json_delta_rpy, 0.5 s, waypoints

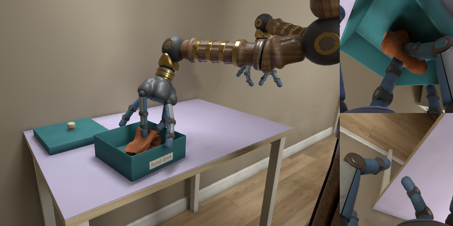R 538 -249 149, 0 0 -100, 15 99 0, 36, tips 0 -28 179, 146 0 158, 0 28 179, -146 0 157. L 376 457 80, -11 46 -88, 18 -86 -47, 6, tips 0 33 177, 116 0 177, 0 7 176, -115 0 177. Base. Camera -275 766 374, 81 -50 -30, -52 -85 1

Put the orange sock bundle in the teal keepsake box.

{"right": {"position": {"x": 0.0, "y": 0.1, "z": 0.0}, "grip": 0.18, "thumb": {"thumb_x": 0.0, "thumb_y": 0.2, "thumb_z": -0.1}, "index": {"index_x": -0.5, "index_y": 0.0, "index_z": -0.4}, "middle": {"middle_x": 0.0, "middle_y": -0.1, "middle_z": 0.0}, "ring": {"ring_x": -0.1, "ring_y": 0.0, "ring_z": -0.1}}, "left": {"position": {"x": 0.9, "y": -1.1, "z": -0.8}, "rotation": {"roll": -0.2, "pitch": 0.0, "yaw": 0.0}, "grip": 0.20, "thumb": {"thumb_x": 0.0, "thumb_y": -5.3, "thumb_z": 2.5}, "index": {"index_x": 29.0, "index_y": 0.0, "index_z": -18.3}, "middle": {"middle_x": 0.1, "middle_y": -40.9, "middle_z": 2.6}, "ring": {"ring_x": -30.1, "ring_y": 0.0, "ring_z": -19.6}}}
